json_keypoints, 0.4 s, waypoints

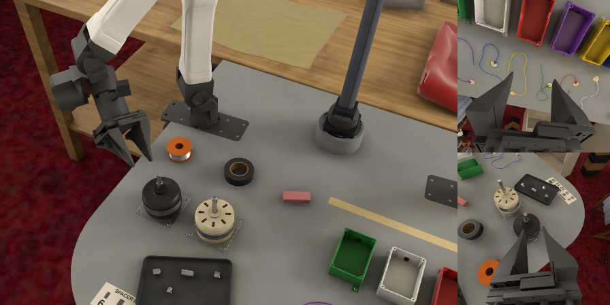R 299 -319 106, 53 61 -58, 83 -53 19, 34. L 398 294 119, -3 -1 -100, -3 100 -1, 75. Camera 791 61 785, -62 -25 -74, -39 92 1
{"right": {"points": [234.9, -392.7, 175.6, 276.4, -304.7, 100.5, 320.8, -333.3, 110.8]}, "left": {"points": [402.0, 295.5, 239.1, 397.0, 341.3, 118.5, 399.4, 246.4, 119.7]}}

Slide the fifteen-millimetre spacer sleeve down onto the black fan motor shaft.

{"right": {"points": [209.3, -397.5, 207.2, 267.6, -323.7, 127.9, 306.9, -355.4, 145.3]}, "left": {"points": [402.0, 295.4, 239.0, 397.0, 341.2, 118.5, 399.4, 246.3, 119.7]}}
